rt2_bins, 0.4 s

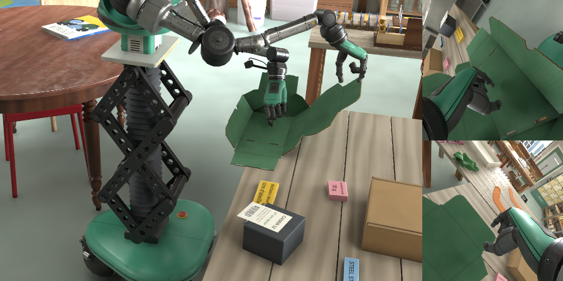R 677 -69 1042, 3 -5 -100, 96 29 2, 26, tips 15 18 124, 15 75 126, 6 43 74, -10 40 66, -21 39 59. L 441 9 832, 16 18 -97, 5 98 19, 22, tips 15 -20 124, 15 -73 125, 6 -43 74, -10 -40 65, -22 -39 59. Base. Camera 608 -1784 1710, -18 86 -48, 97 23 3

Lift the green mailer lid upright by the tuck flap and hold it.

0 138 127 118 135 134 74 185 128 128 128 128 128 128 128 128 128 128 128 128 128 128 128 128 128 116 130 129 128 187 128 128 128 128 128 128 128 128 128 128 128 129 129 128 128 128 128 128
